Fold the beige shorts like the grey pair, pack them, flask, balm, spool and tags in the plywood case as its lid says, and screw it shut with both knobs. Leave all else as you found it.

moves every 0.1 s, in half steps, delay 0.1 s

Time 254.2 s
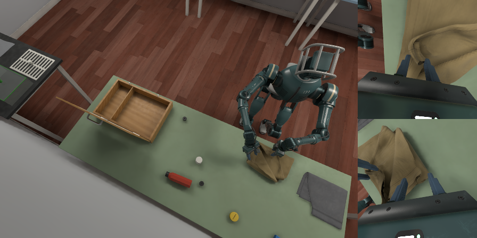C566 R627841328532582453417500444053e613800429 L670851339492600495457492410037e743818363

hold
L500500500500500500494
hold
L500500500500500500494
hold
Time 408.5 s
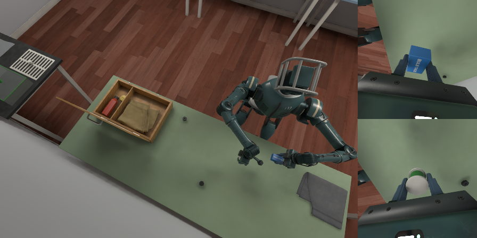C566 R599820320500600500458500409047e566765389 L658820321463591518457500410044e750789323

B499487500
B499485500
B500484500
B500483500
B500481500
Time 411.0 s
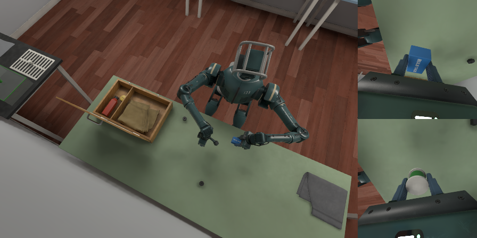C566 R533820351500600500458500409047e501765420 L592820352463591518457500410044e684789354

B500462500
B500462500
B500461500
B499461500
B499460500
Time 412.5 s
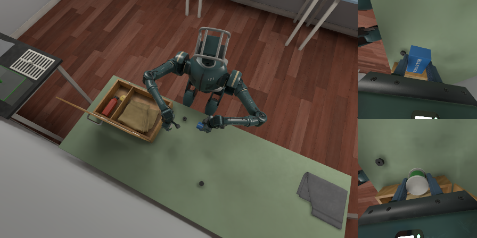C566 R473820380500600500457500410047e441765448 L532820381463591518457500410044e624789383

B500459500
B500460500
B500460500
B500460500
B500461500
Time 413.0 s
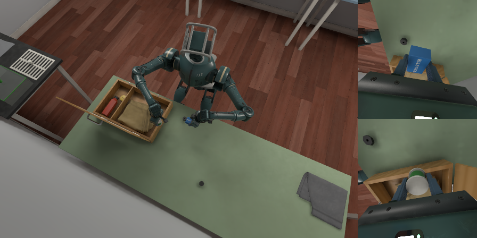C566 R453820390500600500457500410047e421765458 L512820390463591518457500410044e604789392

B500462500
B500462500
B500462500
B500462500
B499463500
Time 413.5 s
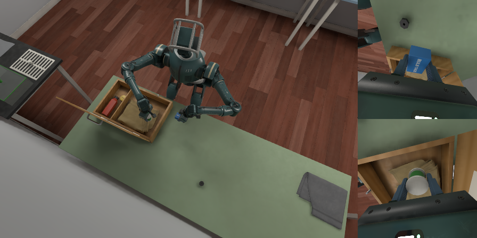C566 R434820399500600500457500410047e401765467 L493820399463591518457500410044e585789401

B499464500
B500465500
B500465500
B500466500
B500467500
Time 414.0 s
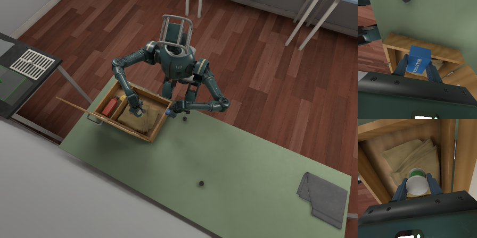C566 R416820407500600500457500410047e384765476 L475820408463591518457500410044e567789410

B500467500
B500468500
B500469500
B500470500
B500471500
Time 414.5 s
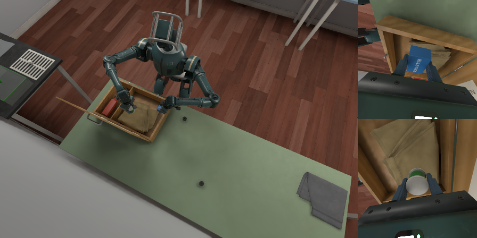C566 R401820414500600500457500410047e368765483 L459820415463591518457500410044e551789417

B500473500
B500474500
B499474500
B499475500
B500477500
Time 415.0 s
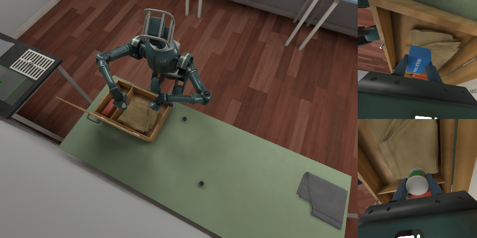C566 R387820421500600500457500410047e355765489 L446820422463591518457500410044e538789424

B500478500
B500479500
B500480500
B500481500
B500482500
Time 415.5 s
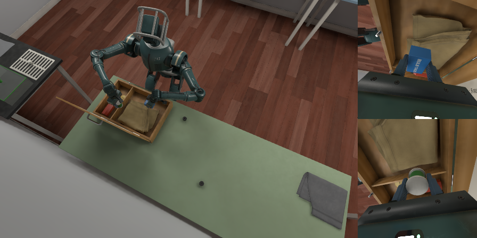C566 R377820426500600500457500410047e345765494 L436820427463591518457500410044e528789428

B500484500
B500485500
B500487500
B500488500
B500489500
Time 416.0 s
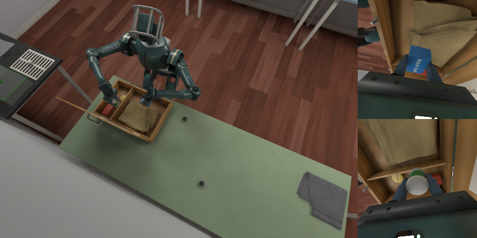C566 R370820429500600500457500410047e337765498 L429820430463591518457500410044e521789432

B500490500
B500492500
B500493500
B500495500
B500496500
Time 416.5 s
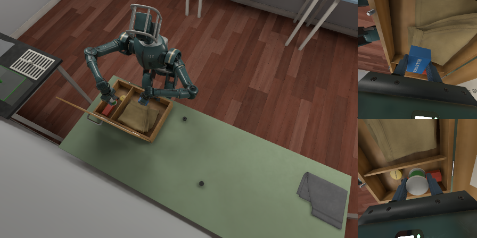C566 R366820431500600500457500410047e333765499 L425820432463591518457500410044e517789434

hold
B500499500
hold
hold
R492524502
R487548504
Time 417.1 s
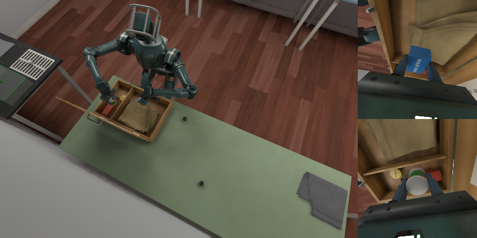C566 R365822431500600499457500410047e332766500 L424820432463591518457500410044e516789434

R483560505
R484554503500502500500
R490532503
hold
hold
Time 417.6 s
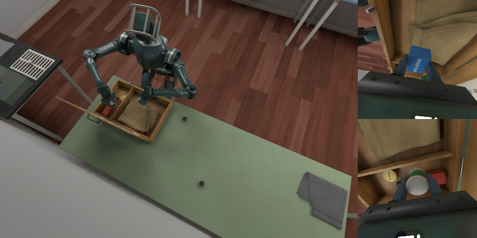C566 R362833432500600500457500410047e329771500 L424820432463591518457500410044e516789434

R500500500
hold
R500504500
R500508500
R500512500
R500512500
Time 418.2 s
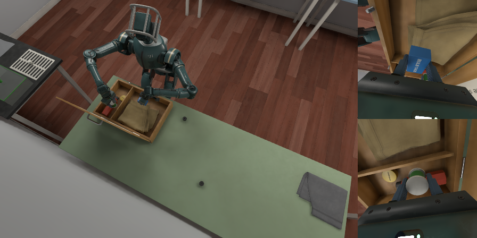C566 R362835432500600500457500410047e329772500 L424820432463591518457500410044e516789434

R500510500
R500510500
R500512500
R500512500
R500510500
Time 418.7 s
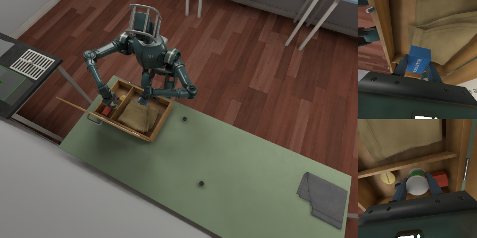C566 R362838432500600500457500410047e329774500 L424820432463591518457500410044e516789434

R500510500
R500512500
R500512500
R500510500
R500510500
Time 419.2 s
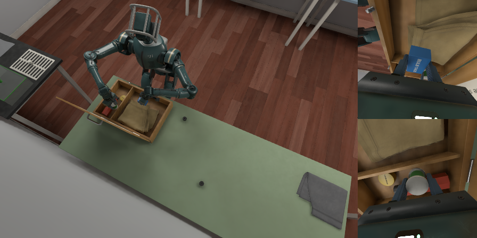C566 R362841432500600500457500410047e329775500 L424820432463591518457500410044e516789434

R500512500
R498512501
R498512501
R500510500
R500510500
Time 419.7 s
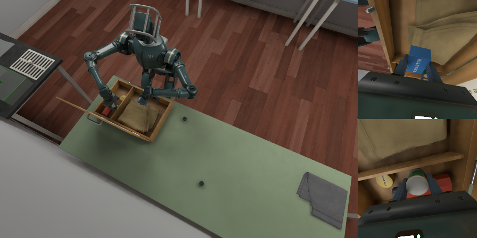C566 R362845432500600500457500410047e329777499 L424820432463591518457500410044e516789434

R500510500
R500510500
R500510500
R500512500
R500512500
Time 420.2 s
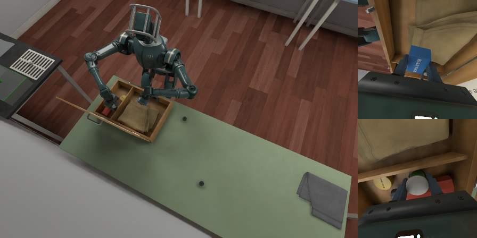C566 R361847432500600500457500410047e329778499 L424820432463591518457500410044e516789434

R500512500
R500510500
R500510500
R500510500
R500512500
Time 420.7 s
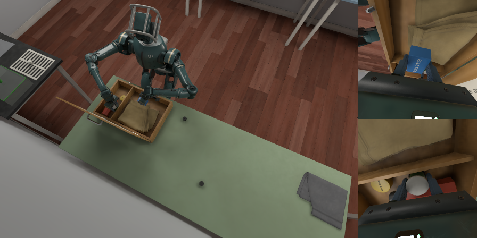C566 R361851432500600500457500410047e329780499 L424820432463591518457500410044e516789434

R500512500
R501510502
hold
R500502500502500499500
hold
